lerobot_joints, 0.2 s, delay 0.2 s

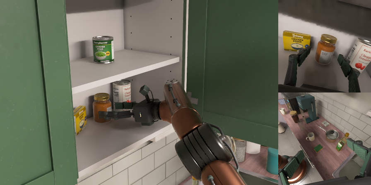R joints 33 77 1 91 -63 85 -59, 527 -340 1393, 37 69 -63, 93 -28 24, 138. L joints 130 34 -118 54 -115 59 82, 862 163 1587, 90 40 -16, 40 -92 0, 96. Torso joints 561. Camera -162 792 2026, 77 -57 -30, -60 -80 -2
{"right_j1.pos": 32.9, "right_j2.pos": 76.9, "right_j3.pos": 0.8, "right_j4.pos": 91.0, "right_j5.pos": -62.7, "right_j6.pos": 84.5, "right_j7.pos": -59.1, "right_grip.pos": 100, "left_j1.pos": 130.3, "left_j2.pos": 33.7, "left_j3.pos": -117.9, "left_j4.pos": 54.4, "left_j5.pos": -115.0, "left_j6.pos": 58.6, "left_j7.pos": 82.2, "left_grip.pos": 69, "t1.pos": 561.5}

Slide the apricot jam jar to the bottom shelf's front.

{"right_j1.pos": 32.9, "right_j2.pos": 76.9, "right_j3.pos": 0.7, "right_j4.pos": 91.0, "right_j5.pos": -62.7, "right_j6.pos": 84.5, "right_j7.pos": -59.1, "right_grip.pos": 100, "left_j1.pos": 125.6, "left_j2.pos": 31.4, "left_j3.pos": -116.0, "left_j4.pos": 43.5, "left_j5.pos": -114.0, "left_j6.pos": 53.9, "left_j7.pos": 75.5, "left_grip.pos": 40, "t1.pos": 561.5}
